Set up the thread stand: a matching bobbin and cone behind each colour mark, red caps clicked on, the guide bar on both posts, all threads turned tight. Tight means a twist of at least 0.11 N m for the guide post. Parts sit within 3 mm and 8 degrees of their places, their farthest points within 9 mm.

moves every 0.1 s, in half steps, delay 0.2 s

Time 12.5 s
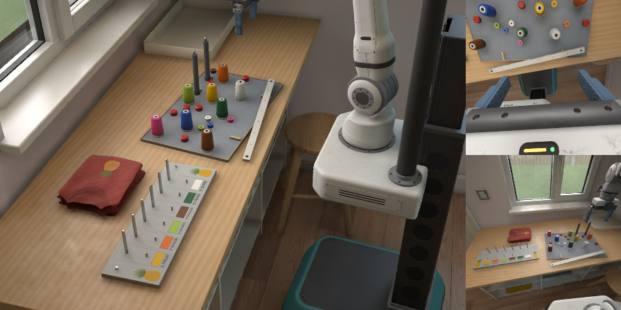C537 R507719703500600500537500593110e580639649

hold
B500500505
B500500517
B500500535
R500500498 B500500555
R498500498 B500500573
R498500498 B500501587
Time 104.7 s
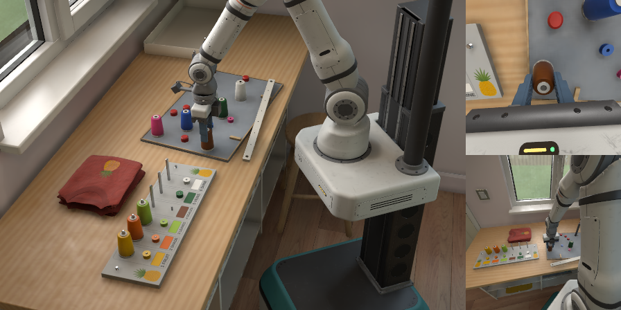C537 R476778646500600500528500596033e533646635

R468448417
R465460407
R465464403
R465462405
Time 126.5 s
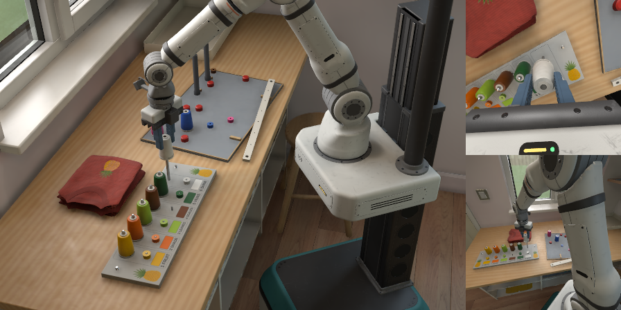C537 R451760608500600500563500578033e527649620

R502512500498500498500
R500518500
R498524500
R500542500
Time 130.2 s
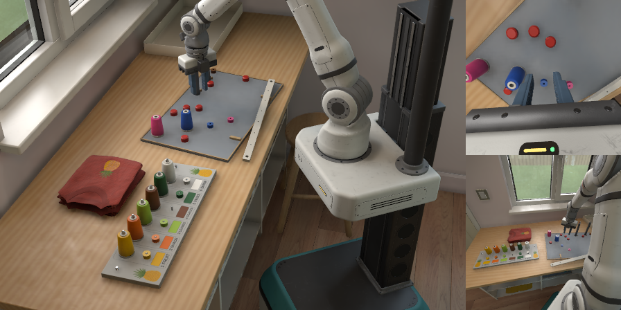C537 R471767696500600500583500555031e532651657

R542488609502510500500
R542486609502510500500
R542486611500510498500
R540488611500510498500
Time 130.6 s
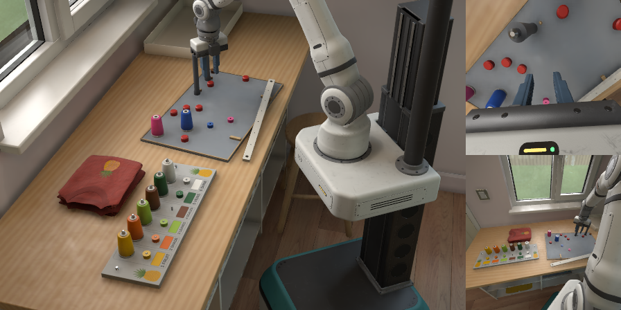C537 R480765719500600500587500548031e535654667

R534490613502512500500
R528496612502512500500
R512506613502510500500
R492520612500510500500
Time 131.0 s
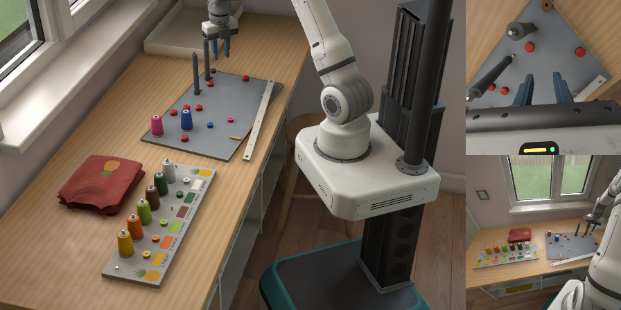C537 R487763742500600500591500541031e536660679

R467542596500512500500
R453564573502512500500
R451580535502510500500
R462584503502508500500
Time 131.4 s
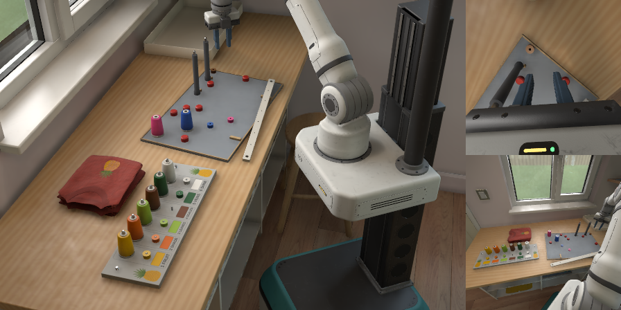C537 R484768763500600499594500534031e530676694

R479570482502506500500
R492548479
R499524486
hold
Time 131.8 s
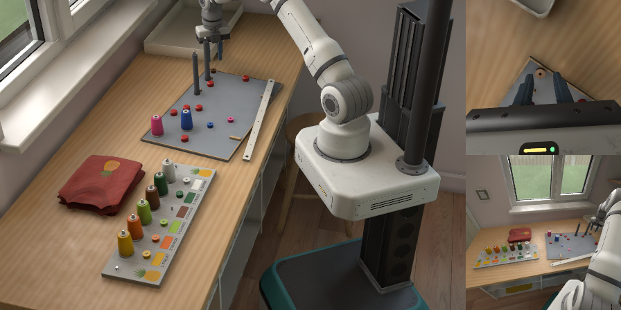C537 R478784764500600500596500529031e526683697

hold
hold
R498516500
R496532500498500500500
R496532500
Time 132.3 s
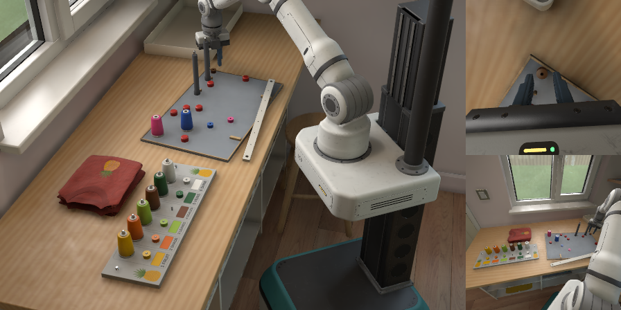C537 R478786763500600501596500529031e525683697

R498518502
R500508500
hold
hold
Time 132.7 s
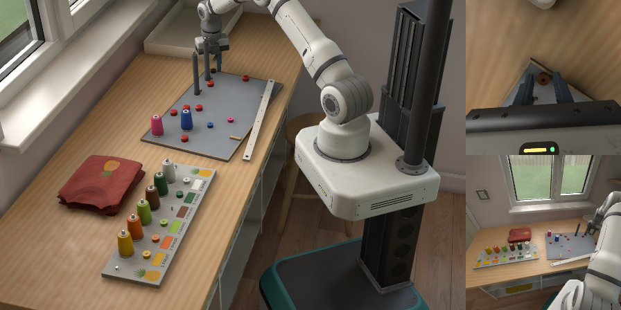C537 R477791763500600500596500529031e524686698

R500500500500500500486
hold
hold
hold
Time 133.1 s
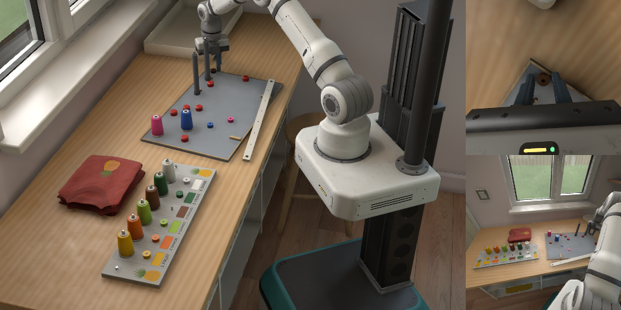C537 R477791763500600500596500529020e524686698

hold
R500502500500500500497
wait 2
R503472508500498500500
R507442519500494500500
R516412525502490500500
R525404520500488500500
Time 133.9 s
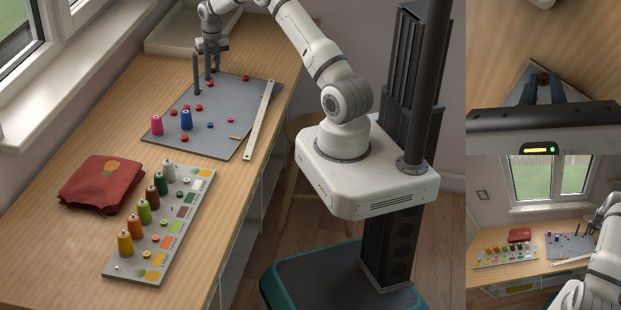C537 R478788764500600500595500530019e525684698

R531410486500486500500
R536428447500484500500
R533452410500484500500
R526474396500484500500
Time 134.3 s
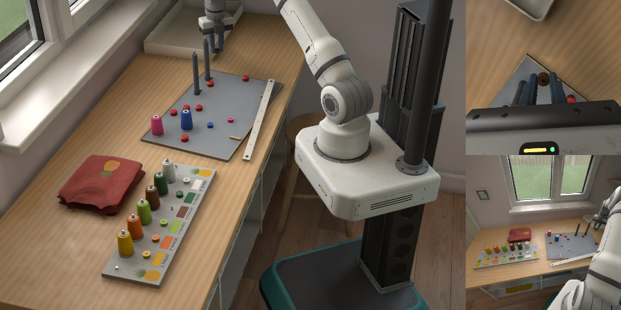C537 R483770764500600500592500539019e532673692

R518490389498484500500
R512498387498484500500
R508502386500486500500
R505504384500486500500
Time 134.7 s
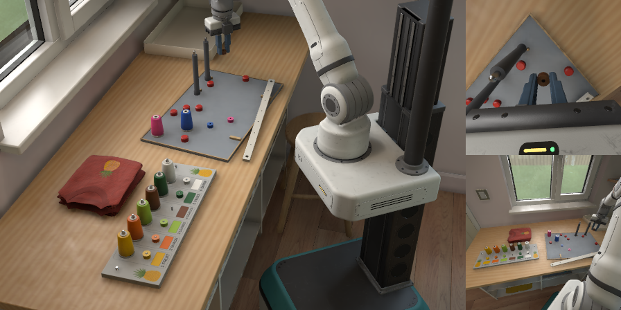C537 R488765743499600500587500549019e537658677

R500504386498486500500
R496506387498484498500
R488508387500484500500
R482508386500484500500
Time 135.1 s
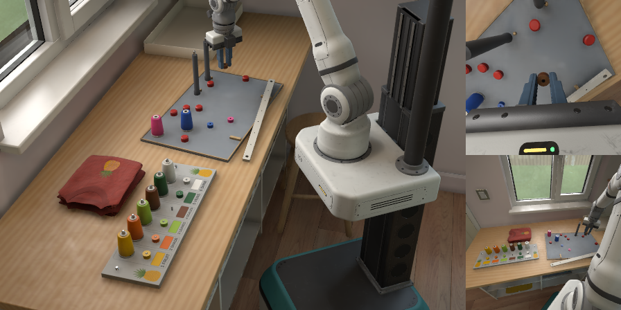C537 R489766719499600500582500558019e540650664

R478508388498486500500
R474508390498486500500
R470508389498486500500
R468508391500484500500
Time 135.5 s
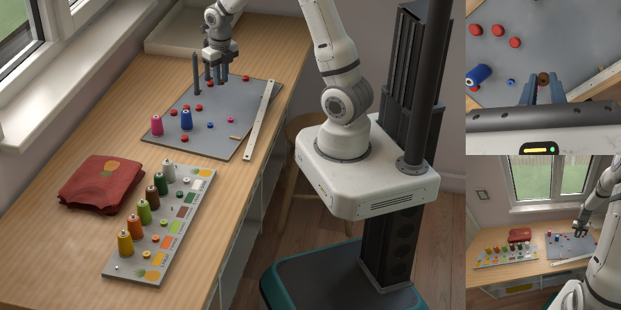C537 R485768696500600500575500566019e540646653

R468508391500484500500
R466508391498484500500
R468506389498484500500
R470508389498486502500
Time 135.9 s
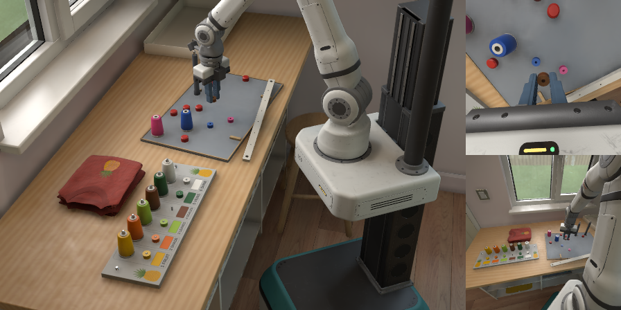C537 R479769673500600501567499574019e538645644

R472506390498486502500
R474506390498484500500
R476506388498484500500
R478506386500486500500
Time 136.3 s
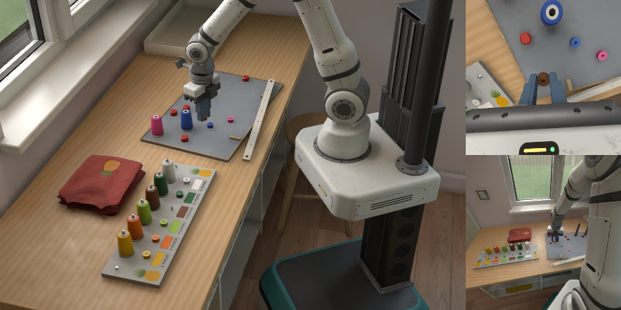C537 R473771651500600500559500581019e535645635

R480504386500486500500
R480506388498484500500
R478508388498484500500
R478508388498486500500
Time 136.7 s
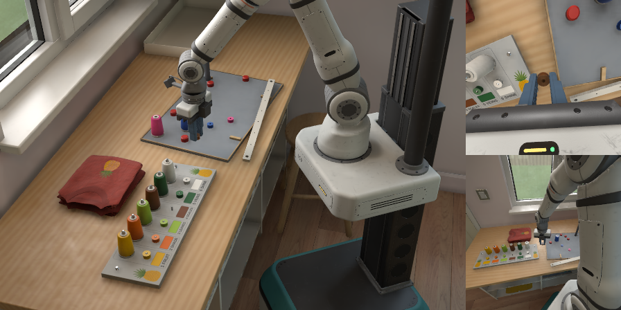C537 R469772627500600501549499587019e532646626

R476508388498486502500
R472512390498484502500
R470516389498484500500
R468520391500484500500
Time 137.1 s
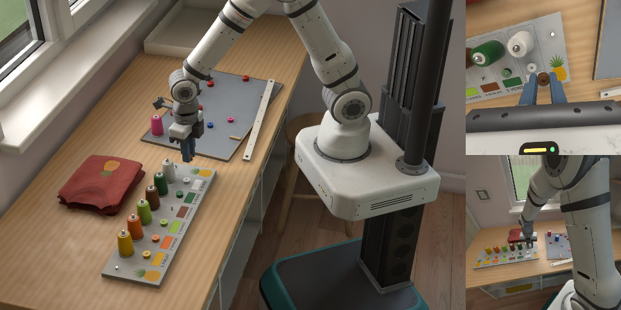C537 R464774604500600500540500592019e527649617

R469526401500486500500
R472532416498488500500
R477534438
R483528459
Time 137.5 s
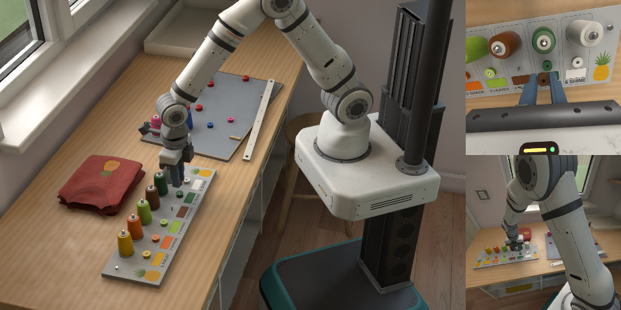C537 R458779583500600501530499596019e519656606

R493516479500498502500
R499506492
hold
hold
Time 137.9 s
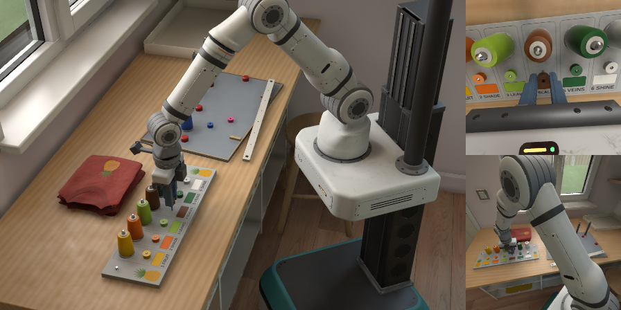C537 R455784575500600500527500596019e516660602

R500506504498500498500
R500514504
R498520502
R500518500
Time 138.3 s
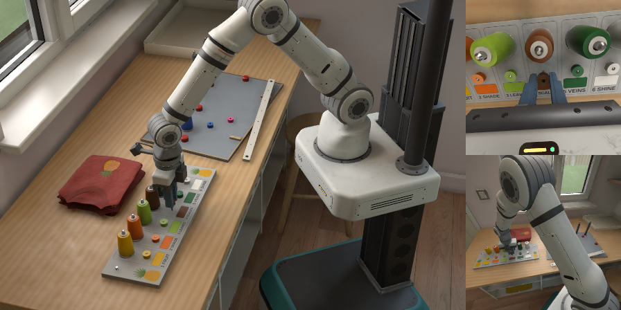C537 R455785575500600500527500596019e515660602

R500518500
R500516502
R500510500
hold
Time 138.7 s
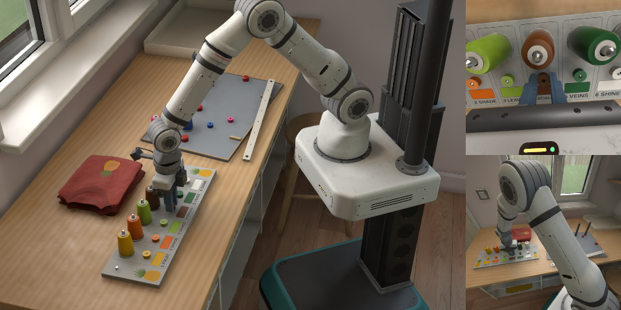C537 R455789575500600500527500596019e513662601

hold
R500500500500500498512
hold
hold
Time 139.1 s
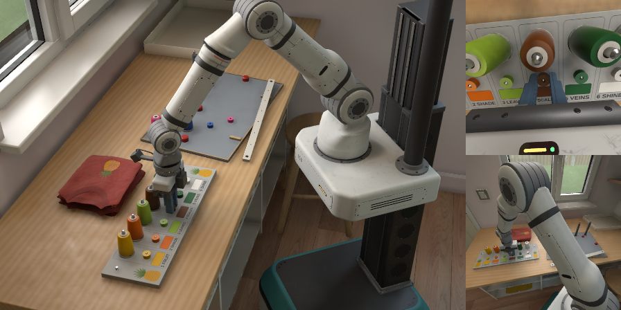C537 R455789575501600500527500596019e513663601

hold
R502494502
R503472510
R508448523
